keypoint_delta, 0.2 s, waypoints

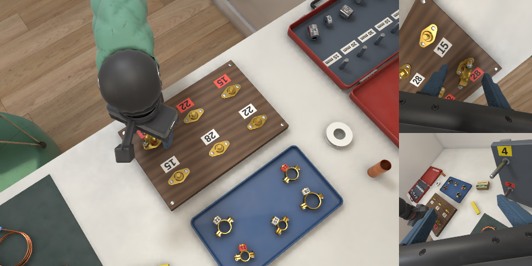R -267 417 -65, 86 49 9, -8 31 -95, 110. L -99 645 248, 0 100 0, -90 0 43, 63. Camera 708, -1 93 36, 100 1 0

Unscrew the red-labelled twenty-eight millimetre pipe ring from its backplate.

R500500500500500500500500500 L501500500526499533472500469
